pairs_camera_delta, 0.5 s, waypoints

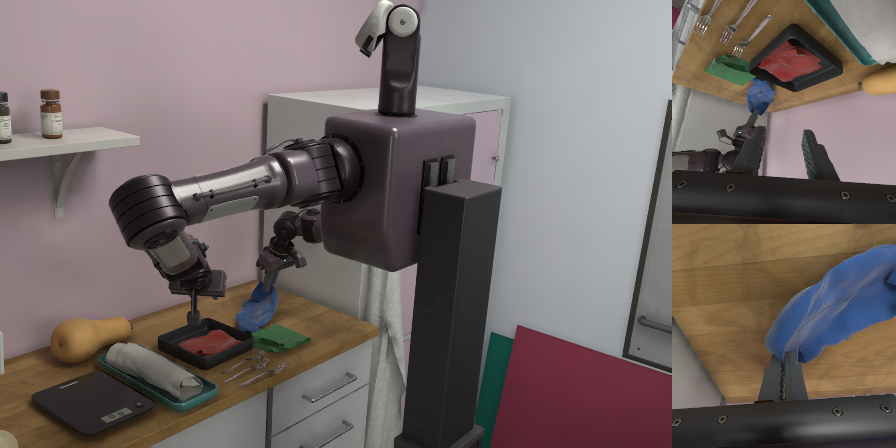R -194 178 2097, -30 83 46, -64 18 -74, 2. L -290 153 1615, -4 33 94, -100 -6 -2, 39. Base. Camera 1708, 6 -96 -27

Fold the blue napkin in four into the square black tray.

R: position x=+6 y=-38 z=-19 rotation rx=+0.3 ry=-0.1 rz=+0.3 grip=+1 | L: position x=-1 y=+0 z=+0 | base forward=+0 left=+0 turn_left=+0.0
